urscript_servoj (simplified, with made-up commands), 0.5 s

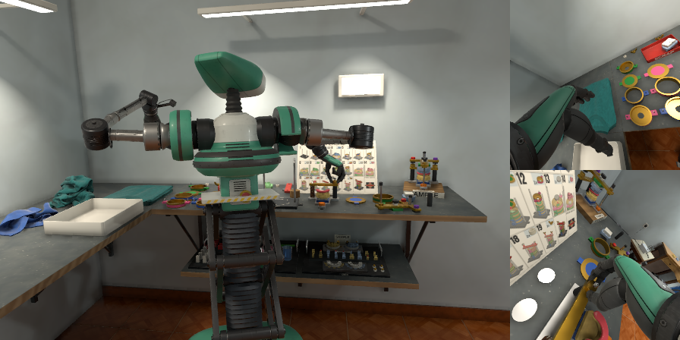R joints -47 79 41 122 49 -106 127, 321 -507 106, 0 0 -100, -25 -97 0, 16, tips 15 32 124, 25 63 125, 5 63 125, -10 41 58, -21 40 52. L joints 85 94 -50 130 87 -82 37, 397 332 336, 0 1 -100, -100 -1 0, 96, tips 15 12 123, 21 -106 124, 4 -106 125, -13 -107 122, -28 -104 102. Torso joints 265. Base. Camera -1461 140 523, 97 -14 -19, -15 -99 -3
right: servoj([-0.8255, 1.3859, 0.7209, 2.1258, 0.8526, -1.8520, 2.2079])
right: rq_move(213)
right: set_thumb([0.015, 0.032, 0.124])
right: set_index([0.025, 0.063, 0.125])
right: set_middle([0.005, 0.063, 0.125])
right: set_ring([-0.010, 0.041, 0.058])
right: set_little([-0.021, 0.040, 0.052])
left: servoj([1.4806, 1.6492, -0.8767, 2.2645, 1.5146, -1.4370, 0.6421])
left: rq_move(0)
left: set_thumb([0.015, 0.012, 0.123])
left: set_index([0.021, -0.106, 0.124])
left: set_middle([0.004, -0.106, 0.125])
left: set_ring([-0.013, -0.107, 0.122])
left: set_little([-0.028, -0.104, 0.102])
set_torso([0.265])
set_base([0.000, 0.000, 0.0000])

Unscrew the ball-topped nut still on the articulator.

right: servoj([-0.9015, 1.2012, 0.8253, 2.2422, 0.6618, -1.6922, 1.8089])
right: rq_move(251)
right: set_thumb([0.017, 0.050, 0.117])
right: set_index([0.022, 0.053, 0.122])
right: set_middle([0.006, 0.052, 0.120])
right: set_ring([-0.010, 0.042, 0.056])
right: set_little([-0.021, 0.041, 0.051])
left: servoj([1.4816, 1.6483, -0.8756, 2.2630, 1.5151, -1.4384, 0.6412])
